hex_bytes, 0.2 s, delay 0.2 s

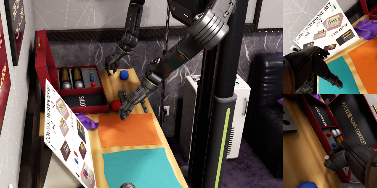R -135 853 1828, -11 98 15, -85 -1 -52, 4, tips 13 26 104, 13 49 105, 5 37 55, -9 35 49, -18 34 44. L -6 734 1221, 0 100 0, 92 0 39, 81, tips 13 10 103, 18 -89 104, 3 -90 105, -11 -90 102, -24 -88 86. Base. Camera 911, 1 47 88, 100 -3 0

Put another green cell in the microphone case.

80880E8007E09B883FFFF800800800800800800800800800800800800800800800800800800800800800000800800800800800800800800800800800800800800800800800800
